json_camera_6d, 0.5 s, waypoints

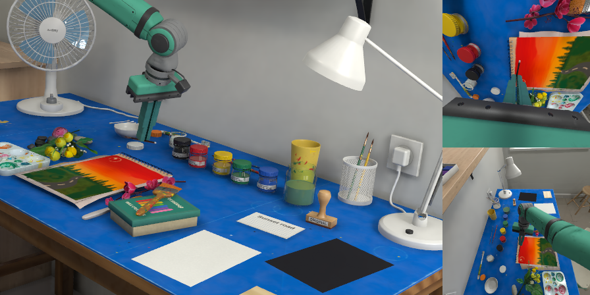R -192 -31 1820, -26 79 55, -80 14 -58, 4. Camera 602, 8 -96 -29
{"arm": {"position": [-0.192, -0.031, 1.820], "rotation": [0.543, 0.591, -0.597, -0.799, 0.144, -0.584], "gripper": 0.004}}

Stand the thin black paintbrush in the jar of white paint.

{"arm": {"position": [-0.103, -0.133, 1.914], "rotation": [0.767, 0.096, -0.635, -0.631, 0.296, -0.717], "gripper": 0.000}}
